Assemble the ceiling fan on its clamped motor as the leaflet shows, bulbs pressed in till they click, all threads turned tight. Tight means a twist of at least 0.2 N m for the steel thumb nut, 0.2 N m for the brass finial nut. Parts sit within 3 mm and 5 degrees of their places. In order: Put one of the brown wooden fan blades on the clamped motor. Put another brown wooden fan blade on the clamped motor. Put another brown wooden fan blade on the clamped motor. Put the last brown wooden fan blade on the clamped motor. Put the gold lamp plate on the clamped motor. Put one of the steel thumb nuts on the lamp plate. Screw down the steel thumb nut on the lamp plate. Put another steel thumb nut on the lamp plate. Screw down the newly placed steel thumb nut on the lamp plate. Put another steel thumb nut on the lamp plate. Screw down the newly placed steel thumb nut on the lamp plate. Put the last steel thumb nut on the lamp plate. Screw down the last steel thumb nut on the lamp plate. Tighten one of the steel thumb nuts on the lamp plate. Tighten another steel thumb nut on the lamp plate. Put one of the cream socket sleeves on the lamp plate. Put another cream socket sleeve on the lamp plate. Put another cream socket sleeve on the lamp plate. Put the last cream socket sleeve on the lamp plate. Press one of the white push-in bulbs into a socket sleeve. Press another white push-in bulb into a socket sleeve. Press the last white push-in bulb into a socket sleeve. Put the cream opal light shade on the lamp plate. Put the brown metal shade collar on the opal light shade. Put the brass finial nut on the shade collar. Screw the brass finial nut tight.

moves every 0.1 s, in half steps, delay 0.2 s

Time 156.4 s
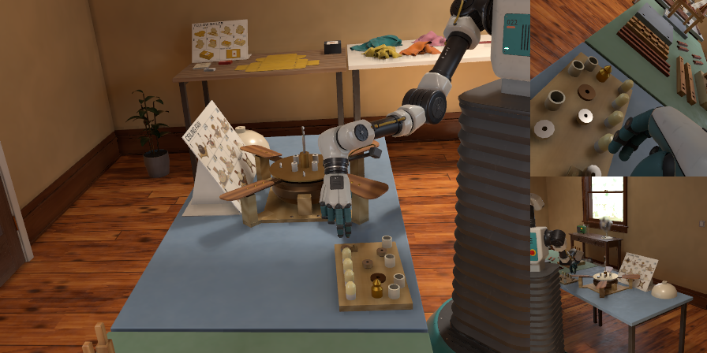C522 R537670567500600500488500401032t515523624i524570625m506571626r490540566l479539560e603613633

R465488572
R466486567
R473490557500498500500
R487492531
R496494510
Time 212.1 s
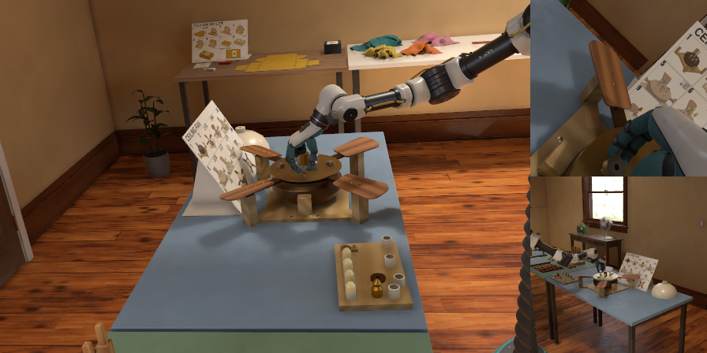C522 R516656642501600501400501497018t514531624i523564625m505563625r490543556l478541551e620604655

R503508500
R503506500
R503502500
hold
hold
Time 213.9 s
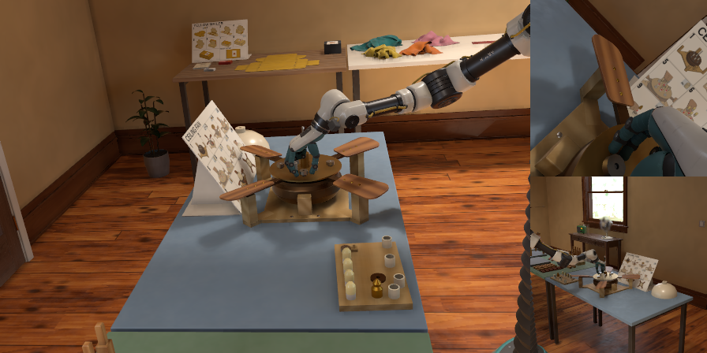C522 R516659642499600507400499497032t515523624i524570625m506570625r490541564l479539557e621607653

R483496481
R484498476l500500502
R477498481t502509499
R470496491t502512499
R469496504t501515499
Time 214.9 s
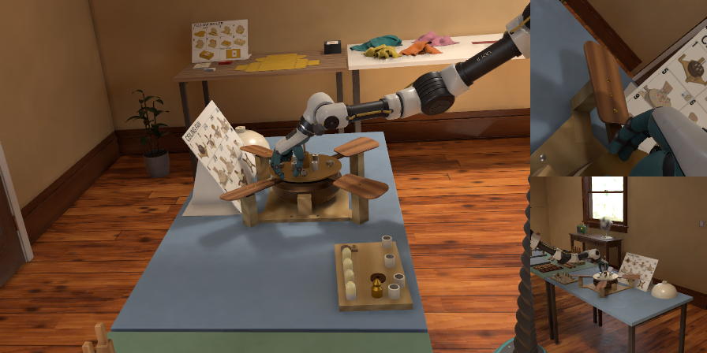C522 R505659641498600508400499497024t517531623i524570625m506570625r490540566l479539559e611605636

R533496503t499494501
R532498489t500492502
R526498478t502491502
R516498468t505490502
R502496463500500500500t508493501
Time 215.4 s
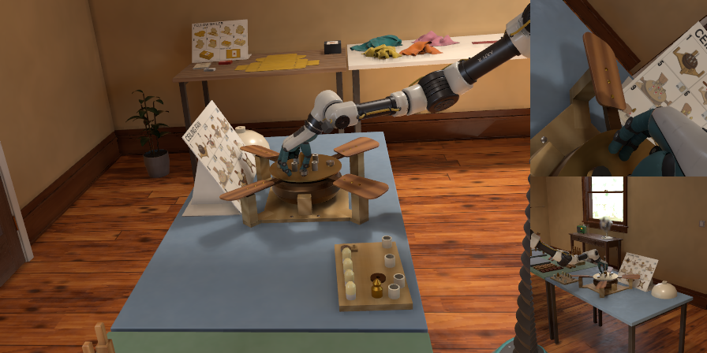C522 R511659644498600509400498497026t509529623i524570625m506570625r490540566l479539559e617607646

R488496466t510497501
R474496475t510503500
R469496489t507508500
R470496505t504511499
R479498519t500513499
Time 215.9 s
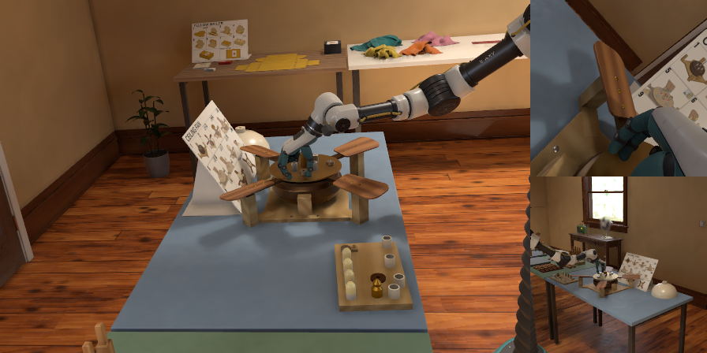C522 R509659638498600509400499497042t518513625i524570625m506570625r490540566l479539559e616609641

R489498529t497512498
R504498531t495508499
R518496531t493503499
R529498522t491498500
R536498509t491492501
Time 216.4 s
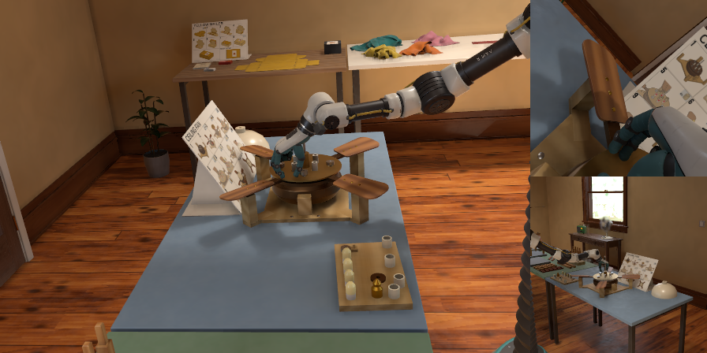C522 R505659642498600508400498497023t523532623i524570625m506570625r490540566l479539559e611605637

R537500493t493488502
R531500477t497485503
R518500470t500486503
R503498465t504490502
R486496468t507495501
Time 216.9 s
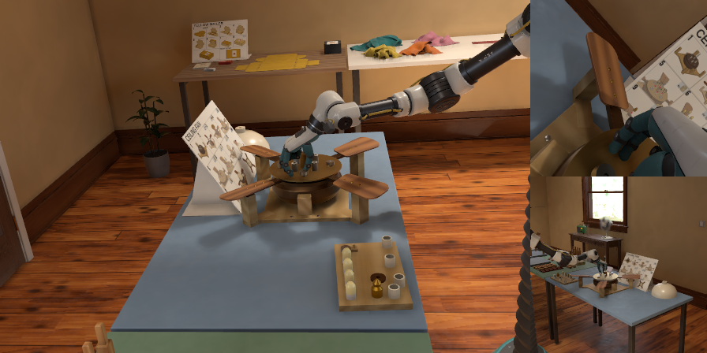C522 R512659643498600509400498497031t507524623i524570625m506570625r490540566l479539559e618608647

R475496477t509500501
R471496489t509506501
R470496502t507512500
R475496518t504517499
R485496530t499520498
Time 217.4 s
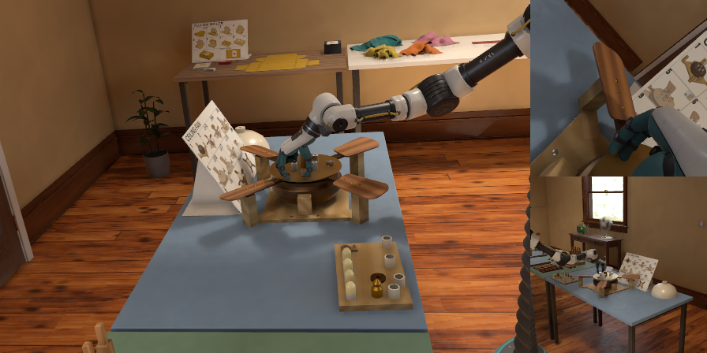C522 R508659638499600509400499497047t517508625i524570625m506570625r490540566l479539559e614608639

R501498537t495517498
R516496535t493509499
R530496523t491501500
R538496509t491496501
R539498491t493492501
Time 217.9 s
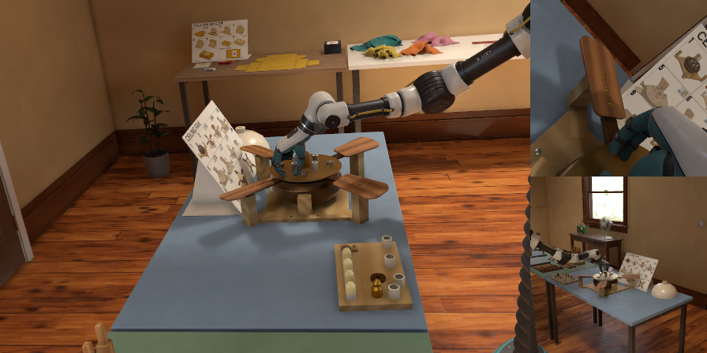C522 R506659644498600509400498497021t520534622i524570625m506570625r490540566l479539559e612605639

R532498475t497489502
R518498467t500487502
R500496462t504489502
R485496464t507494501
R472496474t509500501
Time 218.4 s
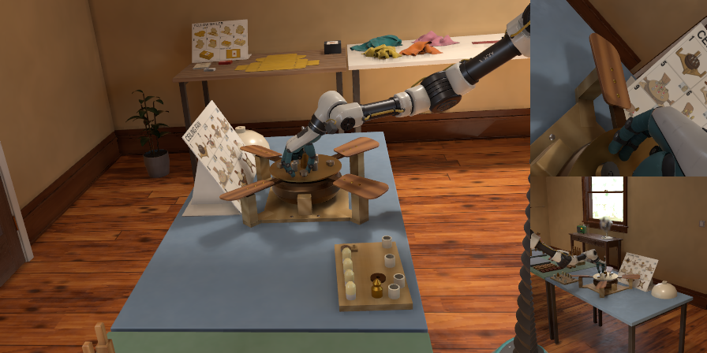C522 R513659642498600509400498497033t507523624i524570625m506570625r490540566l479539559e619608648

R467496488t509506500
R468496505t506511500
R475496520t502513499
R487496531t498513499
R502496538t495509499
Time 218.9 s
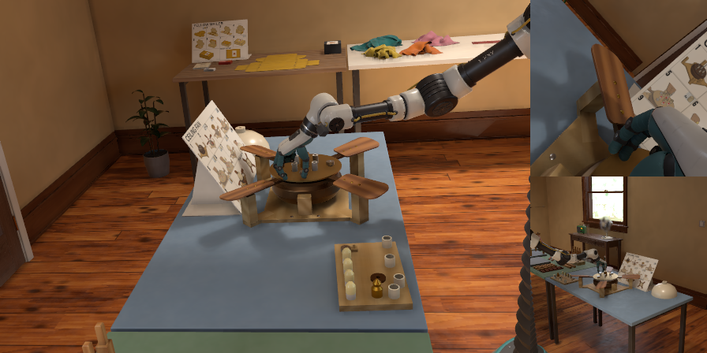C522 R506659638498600508400499497039t521517625i524570625m506570625r490540566l479539559e613607637

R519496535t493504499
R533496523t492499500
R541496509t493495501
R539496491t496491501
R532496475t499490502
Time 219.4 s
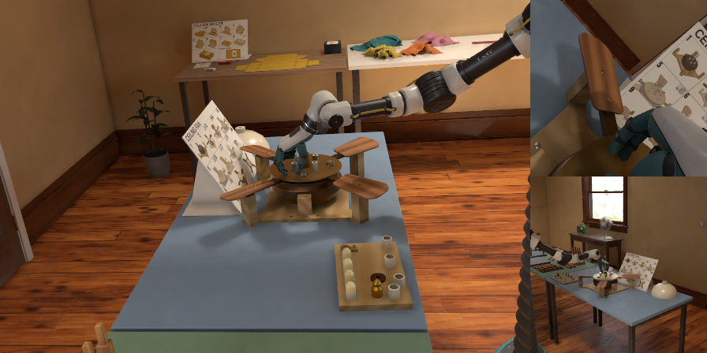C522 R508659645498600509400498497022t515533623i524570625m506570625r490540566l479539559e614606642

R515494467t501492501
R499496460t503495501
R484496465t505498500
R471496478t505502500
R466496492t505506500
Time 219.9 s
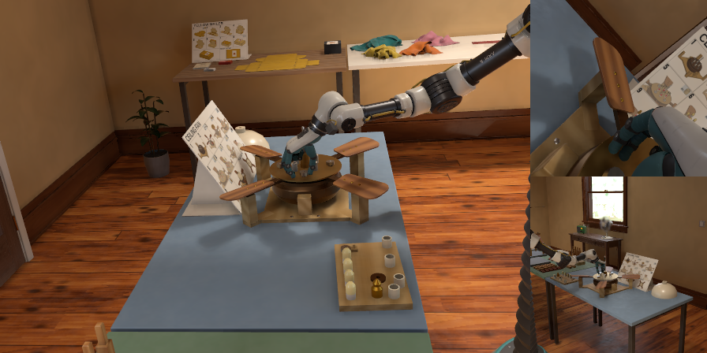C522 R513659639498600509400498497038t510517625i524570625m506570625r490540566l479539559e619609647

R468496508t503509500
R475496523t500511499
R487494534t497509499
R505494538t495506499
R522496535t494502499
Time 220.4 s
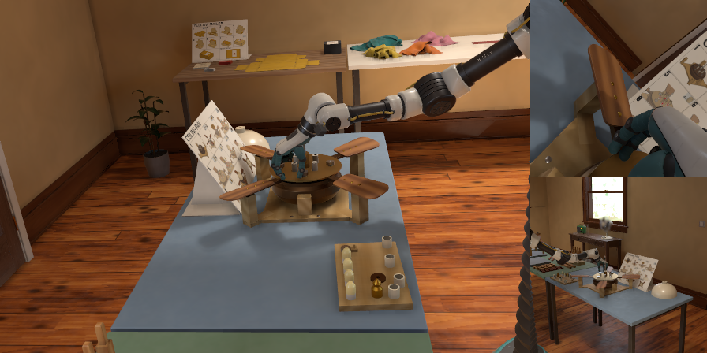C522 R505659639498600508400499497031t520524625i524570625m506570625r490540566l479539559e611606636

R533496523t496499500
R540496507t497495501
R536494488t499495501
R530496474t500495501
R516496474t502495500
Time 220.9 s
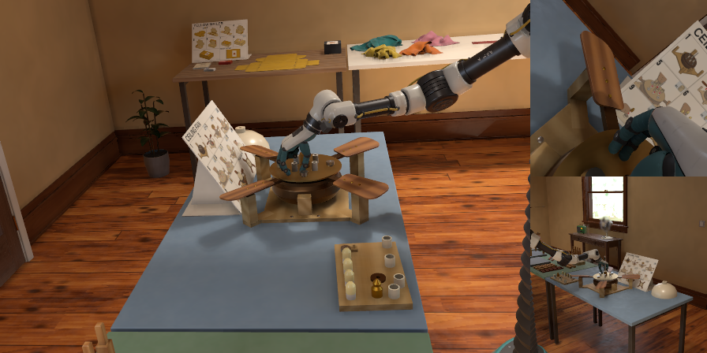C522 R511659645498600509400498497028t513527624i524570625m506570625r490540566l479539559e616606645

R508496483t504496500
Rt506499500
hold
Rt503502500
R498496493
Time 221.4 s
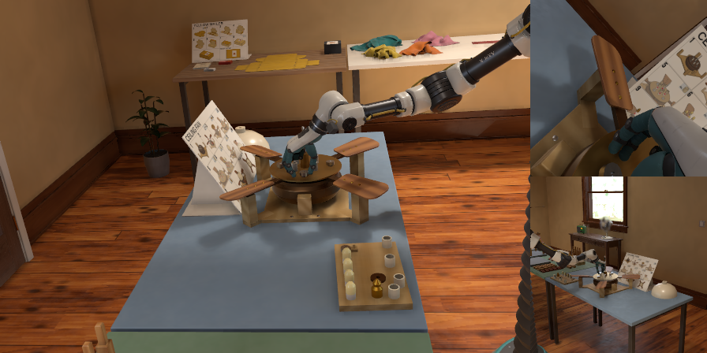C522 R514659641498600509400498497035t515520624i524570625m506570625r490540566l479539559e619608649

R494496478t502503500
R485496472t501504500
R473496477t502506500
R467496491t501507500
R466496507t500509499
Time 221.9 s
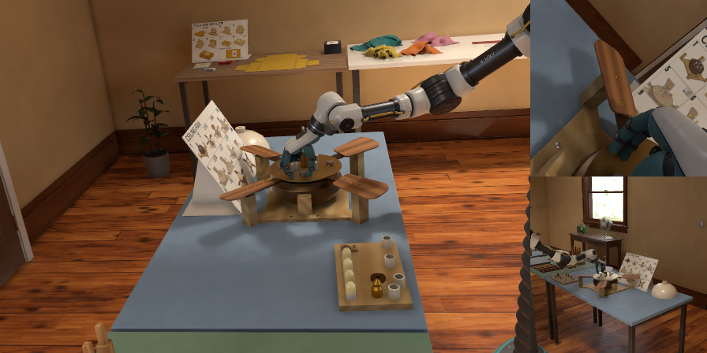C522 R511659638498600509400499497037t516518625i524570625m506570625r490540566l479539559e618609645

R478496523t498507499
R491496533t496504499
R507496534t498499500
R522494529t498496500
R532494519t499496500
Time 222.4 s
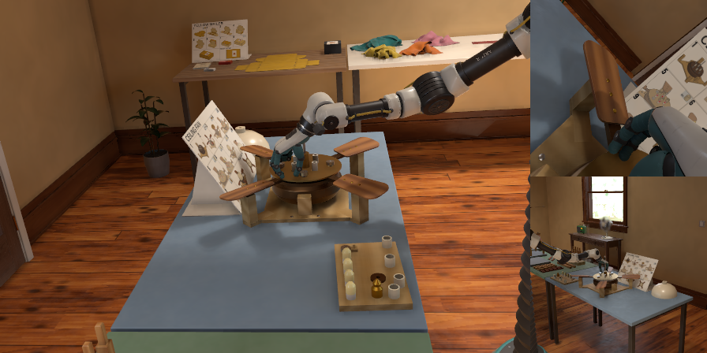C522 R505659642498600509400499497027t516528624i524570625m506570625r490540566l479539559e611605636

R538496506t499494501
R536496488t500494501
R530498474t501494501
R516496466t503495501
R502496460t504497501
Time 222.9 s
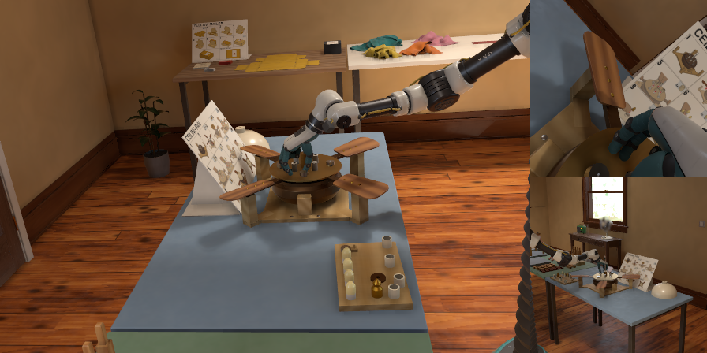C522 R512659644498600509400498497031t512524624i524570625m506570625r490540566l479539559e617607647

R485494466t503500500
R473498479t503503500
R467496494t502504499
R469496509t500506499
R478494523t498506499
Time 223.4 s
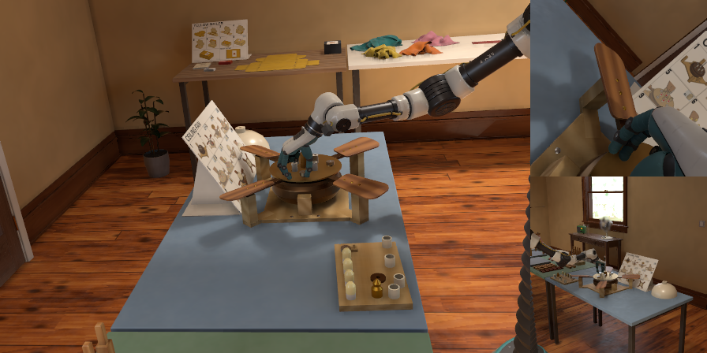C522 R509659637498600509400498497037t518518625i524570625m506570625r490540566l479539559e616609642

R491496533t495505500
R507496537t494502500
R522496532t495500500
R535496522t497498500
R540496505t498496500
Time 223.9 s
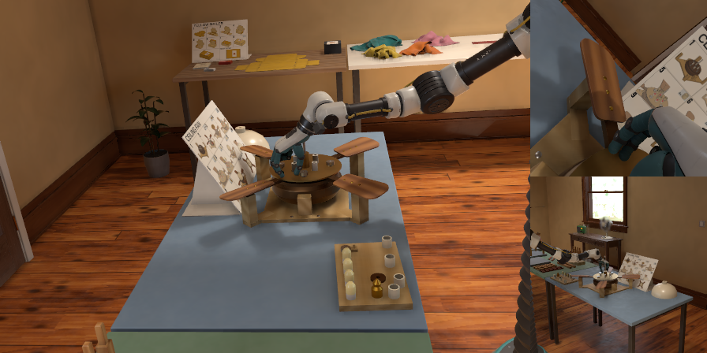C522 R505659644498600509400498497028t515527624i524570625m506570625r490540566l479539559e611605637

R536494488t500497500
R529496475t502497501
R523496475t503498501
R522498482
R520496494500486500500t503500500
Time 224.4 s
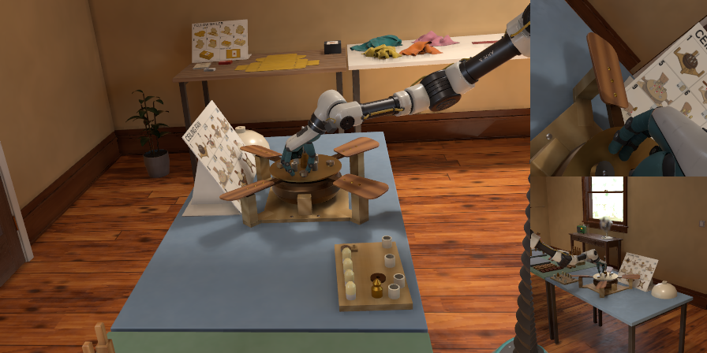C522 R513658643498600509400498497033t512522624i524570625m506570625r490540566l479539559e619607649

R513496498500460500500t501501500
R504494501500442500500
R503496500501434501500
R503494500500434503500
R503494500500436503500
